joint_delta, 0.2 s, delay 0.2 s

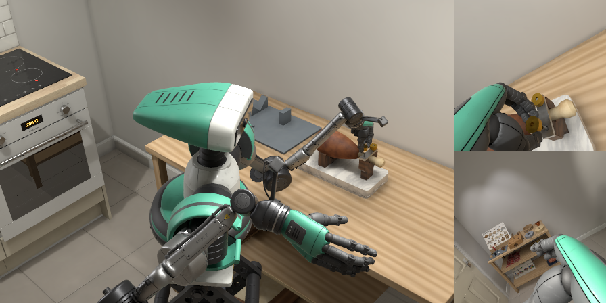R joints 89 123 -33 138 82 -66 119, 347 -399 534, 88 28 -38, 34 -94 8, 96, tips 15 -12 123, 21 106 124, 4 106 125, -13 107 122, -28 104 102. L joints 32 22 10 108 -12 -113 38, 481 449 174, 0 0 -100, -47 -88 0, 19, tips 15 -30 124, 24 -64 125, 7 -63 125, -10 -43 56, -22 -42 51. Torso joints 304. Base. Camera 213 -1267 1325, -10 82 -56, 100 7 -6

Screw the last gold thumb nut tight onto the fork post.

L495492492495494509509485t501486496i499508498m500506498r500500500l501501500 B500500500
